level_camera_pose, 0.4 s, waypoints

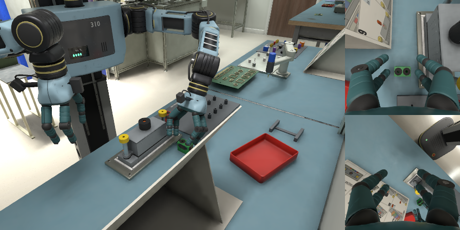R -249 318 456, 0 100 0, -3 0 100, 60, tips 19 -38 131, 19 38 131, -19 38 131, -19 -38 131. L 21 440 575, -32 86 -39, -78 0 63, 56, tips 18 36 131, 19 -36 131, -19 -36 131, -19 36 131. Base. Camera 508, -1 53 85, 100 2 0
R438580364500600500497500600060t500500500i500500500m500500500r500500500 L505610394468586461422500563056t500500500i500500500m500500500r500500500 B500500500

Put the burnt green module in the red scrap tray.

Ri500501500 L505614394468586460422500562056m500499500
